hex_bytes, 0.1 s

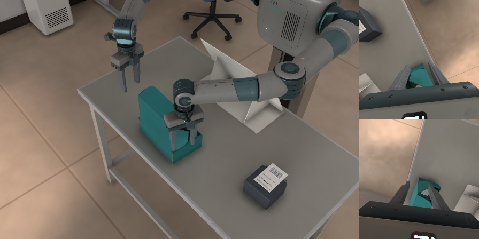R -192 1030 1110, -1 100 -2, 64 2 76, 62. L 18 1087 854, -1 100 0, -93 -1 -38, 63. Base. Camera 1285, 0 75 67, 100 -1 0

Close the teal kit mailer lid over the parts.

8068069018008008008327F680B800800800800823800800800
